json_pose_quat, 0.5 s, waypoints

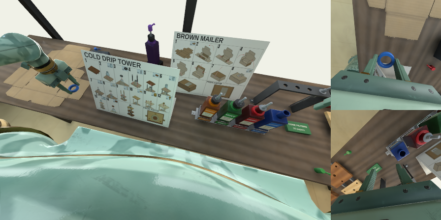R 386 -474 245, 0 1 -100, 41 91 1, 56. L 347 539 122, 0 -1 -100, 99 -11 0, 45. Base. Camera 120 14 567, 42 10 -90, 22 -97 0
{"right": {"position": [0.386, -0.474, 0.245], "rotation": [0.001, 0.208, 0.978, 0.005], "gripper": 0.056}, "left": {"position": [0.347, 0.539, 0.122], "rotation": [0.003, 0.745, 0.667, -0.002], "gripper": 0.045}, "base": [0.000, 0.000, 0.000]}

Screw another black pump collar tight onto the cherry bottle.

{"right": {"position": [0.384, -0.501, 0.211], "rotation": [-0.001, 0.198, 0.980, 0.000]}, "left": {"gripper": 0.042}}
